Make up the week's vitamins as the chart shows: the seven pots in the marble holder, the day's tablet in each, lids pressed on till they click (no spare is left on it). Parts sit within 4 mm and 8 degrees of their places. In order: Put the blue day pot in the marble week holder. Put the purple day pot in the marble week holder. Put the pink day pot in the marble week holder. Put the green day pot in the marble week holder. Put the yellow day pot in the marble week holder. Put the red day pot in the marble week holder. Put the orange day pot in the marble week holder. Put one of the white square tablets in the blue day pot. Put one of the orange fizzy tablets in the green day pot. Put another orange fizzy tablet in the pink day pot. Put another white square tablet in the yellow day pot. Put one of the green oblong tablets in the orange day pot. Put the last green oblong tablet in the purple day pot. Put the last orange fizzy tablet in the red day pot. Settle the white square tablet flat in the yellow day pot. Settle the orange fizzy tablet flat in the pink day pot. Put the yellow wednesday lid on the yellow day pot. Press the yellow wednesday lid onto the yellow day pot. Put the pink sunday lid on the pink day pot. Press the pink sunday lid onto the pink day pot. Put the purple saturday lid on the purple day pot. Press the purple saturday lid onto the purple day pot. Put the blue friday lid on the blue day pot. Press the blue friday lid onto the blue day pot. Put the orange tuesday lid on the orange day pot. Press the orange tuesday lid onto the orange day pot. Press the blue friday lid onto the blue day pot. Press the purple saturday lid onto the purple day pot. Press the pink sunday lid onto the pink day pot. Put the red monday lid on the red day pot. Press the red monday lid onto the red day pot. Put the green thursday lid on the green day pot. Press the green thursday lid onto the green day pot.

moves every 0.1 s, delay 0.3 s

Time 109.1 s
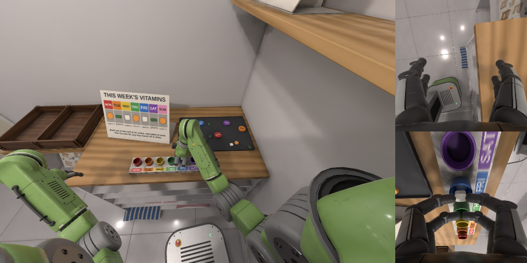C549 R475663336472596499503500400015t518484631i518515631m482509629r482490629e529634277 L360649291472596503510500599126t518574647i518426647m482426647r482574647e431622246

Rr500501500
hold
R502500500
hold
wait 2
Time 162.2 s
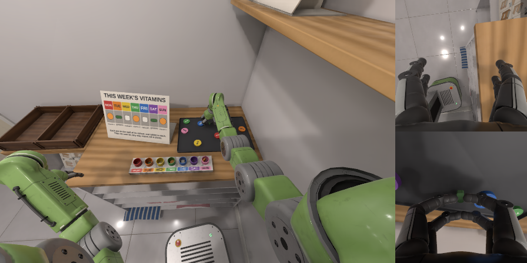C549 R519670416489594531406500467007t518488631i518511631m482505630r482494630e537612320 L360650291472596503510500599126t518574647i518426647m482426647r482574647e431623245

R490480473499482500500
R486489461499480499500
R484497454500479500500
R483500451500479500500
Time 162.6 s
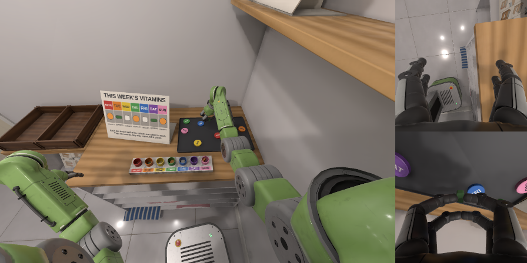C549 R517659412485594530411500455007t518488631i518511631m482505630r482494630e537613319 L360650291472596503510500599126t518574647i518426647m482426647r482574647e431623245

R482500450499479500500
R482501449498478500500
R482501449498478500500
R482501449499479500500
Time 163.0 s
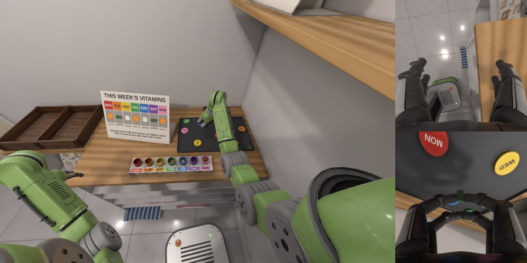C549 R510657394478594525427501431007t518488631i518511631m482505630r482494630e537623308 L360649291472596503510500599126t518574647i518426647m482426647r482574647e431623245

R483500449499479500500
R483500449499478500500
R484501449499478500500
R484501449499479500500
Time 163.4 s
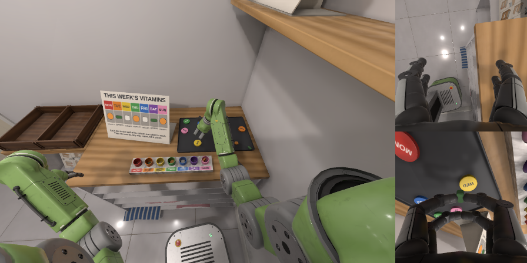C549 R502657373472594517451501413007t518488631i518511631m482505630r482494630e536630296 L360650291472596503510500599126t518574647i518426647m482426647r482574647e431623245

R484501451498479500500
R485502453498479500500
R488508461499482500500
R493516473499487500500
